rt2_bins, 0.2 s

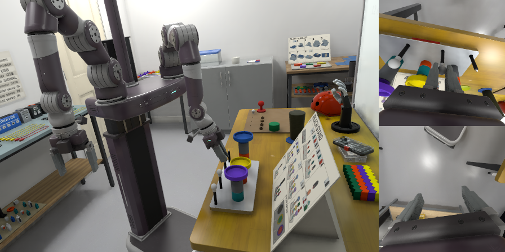R 174 -445 981, 0 -1 -100, 78 62 0, 94. L 412 27 836, 35 15 -92, -34 94 2, 20. Base. Camera 931 -759 1364, -61 70 -37, 78 61 -13

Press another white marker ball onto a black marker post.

0 128 128 128 128 128 128 0 129 128 133 128 128 128 255 128 128 128
